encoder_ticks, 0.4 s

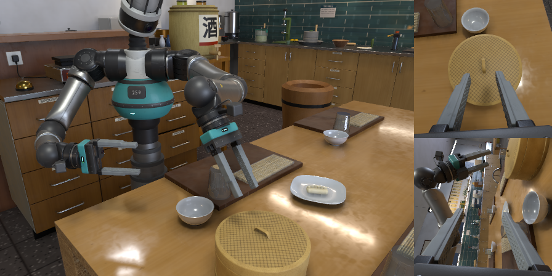R joints 39 22 -38 81 -59 54 14, 473 79 195, 10 99 1, 0 1 -100, 64. L joints 79 37 -64 65 40 -89 -115, 610 351 195, 41 43 -81, 71 -71 -2, 41. Torso joints 159. Camera 1207 292 538, -93 -3 -36, -3 100 -1
2492,2295,1616,2967,1374,2661,2207,64,2942,2473,1316,2790,2499,1034,741,41,159

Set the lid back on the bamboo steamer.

done
